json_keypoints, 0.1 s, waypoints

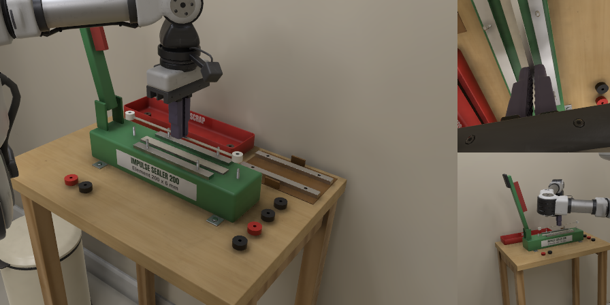R 695 49 121, -1 0 -100, -99 16 1, 5. Base. Camera 76 -327 487, 79 36 -49, 43 -90 5
{"arm": {"points": [696.2, 48.9, 240.9, 707.7, 46.8, 120.8, 683.1, 50.9, 121.0]}, "base": [0.0, 0.0, 0.000]}

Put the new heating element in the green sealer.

{"arm": {"points": [708.0, 50.7, 222.9, 717.9, 49.4, 102.9, 698.2, 52.6, 102.9]}, "base": [0.0, -0.3, 0.000]}
